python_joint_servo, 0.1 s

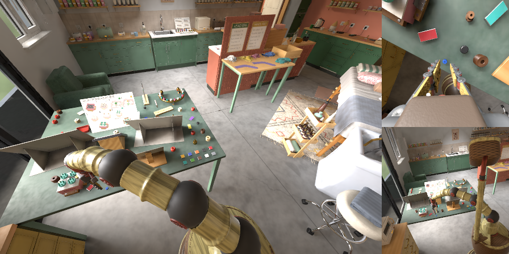R joints -43 51 21 53 0 56 14, 598 522 81, 0 0 -100, 48 -88 0, 28. Torso joints 277. Base. Camera 54 167 949, 64 -29 -72, -41 -91 1
arm.servo_j([-0.744, 0.884, 0.360, 0.923, -0.003, 0.970, 0.240])
arm.gripper.move(0.028)
torso.move(0.277)
base.move(0.000, 0.000, 0.000)

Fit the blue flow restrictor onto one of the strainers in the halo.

arm.servo_j([-0.743, 0.894, 0.366, 0.920, -0.001, 0.953, 0.241])
